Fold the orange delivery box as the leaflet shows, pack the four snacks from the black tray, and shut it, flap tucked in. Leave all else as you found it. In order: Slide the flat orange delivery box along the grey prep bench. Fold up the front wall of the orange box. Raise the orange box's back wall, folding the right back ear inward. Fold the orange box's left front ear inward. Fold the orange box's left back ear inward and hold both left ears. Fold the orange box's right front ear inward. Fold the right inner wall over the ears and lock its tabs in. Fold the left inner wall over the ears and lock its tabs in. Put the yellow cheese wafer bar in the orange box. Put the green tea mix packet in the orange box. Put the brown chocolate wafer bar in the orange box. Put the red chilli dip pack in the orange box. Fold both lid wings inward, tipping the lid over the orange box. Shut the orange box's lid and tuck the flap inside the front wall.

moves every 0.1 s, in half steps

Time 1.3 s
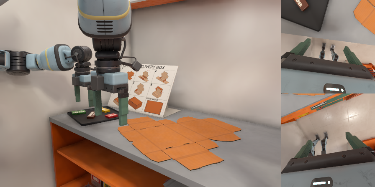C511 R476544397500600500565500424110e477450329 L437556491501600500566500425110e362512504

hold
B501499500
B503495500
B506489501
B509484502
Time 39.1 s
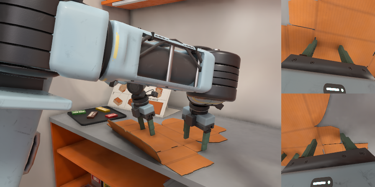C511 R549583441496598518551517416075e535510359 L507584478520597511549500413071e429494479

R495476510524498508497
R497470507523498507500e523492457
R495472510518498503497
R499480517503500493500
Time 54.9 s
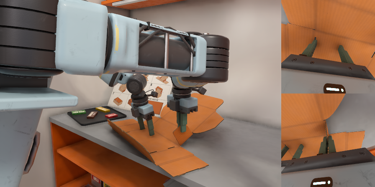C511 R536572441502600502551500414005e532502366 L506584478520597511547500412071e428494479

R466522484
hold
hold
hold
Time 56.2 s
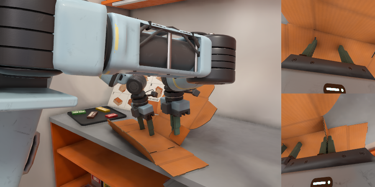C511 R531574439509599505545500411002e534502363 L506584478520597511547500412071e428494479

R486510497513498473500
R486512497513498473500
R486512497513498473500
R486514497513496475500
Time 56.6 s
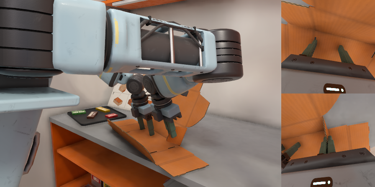C511 R528575438531594516545500410002e536501360 L506584478520597511547500412071e428494479

R483516496511496479500 L498526501
R480522494506498487500
R476530492e494510506
R473540491
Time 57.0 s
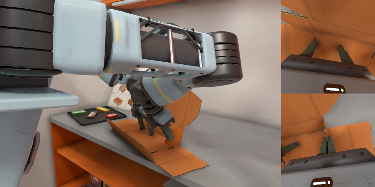C511 R526577436544587522544501410003e535502361 L506584478520597511548500412071e428494479

R477544493
R485536495495496508500
hold
hold
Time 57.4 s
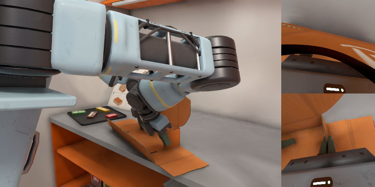C511 R523581435543587523545501411003e535504361 L506584478520597511548500412071e428494479

R497518502
L496520500499496503489
L484486501498494501500
L468452501500490500500
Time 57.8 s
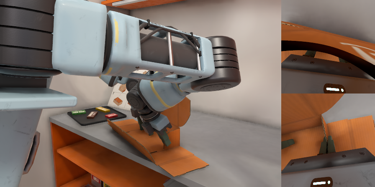C511 R523581435543587523545501411002e535504361 L505583478519598511549500413060e427493480

L459438507501478497500e459438526
L455460507500468496500e463450521
L456476509500464496500
L454478510500464496500
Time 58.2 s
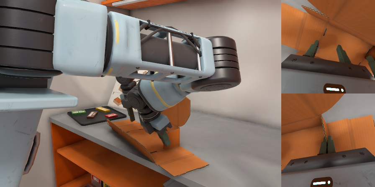C511 R523581435542588522545501411002e535504361 L496573479520597516566498425060e419482485

L454478510500462496500
L454480510500464496500e460486518
L454478510500464496500e456500521
L453480508500464496500
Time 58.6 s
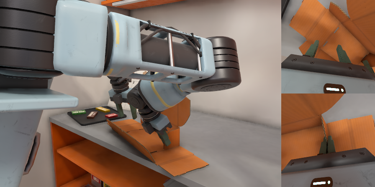C511 R523581435542588522545501411002e535504361 L485567481519596521584495446060e410479489

L451488509500464496500
L449496509500464496496
L449498509501464494500
L450502508501464494497
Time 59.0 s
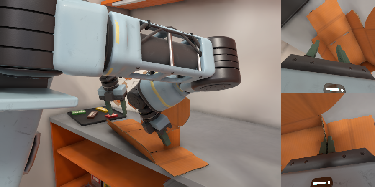C511 R523581435542588522545501411002e535504361 L474565482517595526595491471056e401478492

L458520505500470496500e478506507
L473538505499480498489
L492550505500490500500
L510550508500496500479
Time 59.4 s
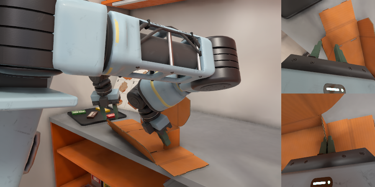C511 R523581435542588522545501411002e535504361 L468571483515595529599489487042e398481494

L526530515
L538508519499502498472
L542494521
L538494519
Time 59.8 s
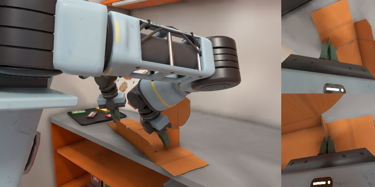C511 R523581436542588523546501411002e535504361 L475574486516595528598487487003e403484493

L518498517
hold
L504500502
hold
L504502502503502501500
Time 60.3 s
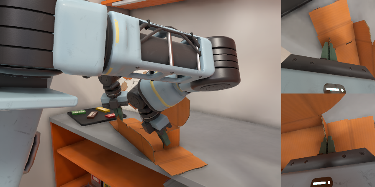C511 R523581436542588523545501411002e535504361 L477574488516595528598488487002e404485492

L510502501504514502500
L516502499505528504500
L519504497507534503500
L521504496507536503500
